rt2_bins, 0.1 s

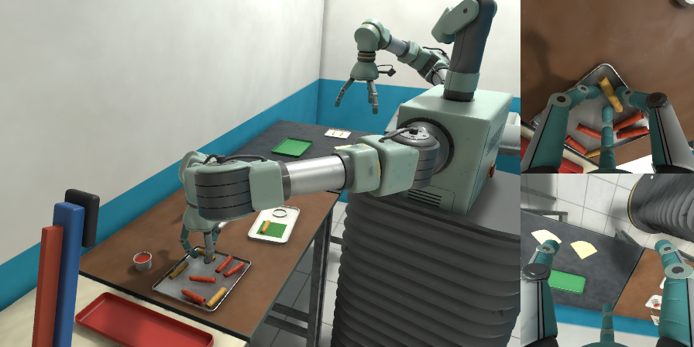R 398 -337 272, 0 0 -100, 0 100 0, 142, tips 0 -82 147, 71 41 147, -71 41 147. L 457 388 19, 0 0 -100, 9 -100 0, 28, tips 0 22 146, 19 -11 146, -19 -11 146. Base. Camera -164 933 628, 57 -71 -42, -78 -63 1

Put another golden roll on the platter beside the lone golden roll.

0 128 128 128 128 128 128 0 128 128 128 128 128 128 128 128 128 128 128 128 128 128 128 213 128 125 128 125 130 128 130 130 128 128 128 128
